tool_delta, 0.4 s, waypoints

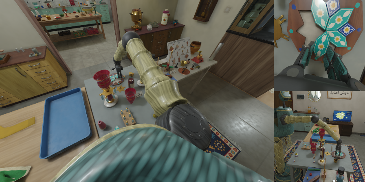R -219 763 914, 0 100 1, -20 -1 98, 40. Base. Head -48 49. Camera 816, 0 76 65, 100 0 0

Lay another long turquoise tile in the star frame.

R501499509500501500490 B500500500
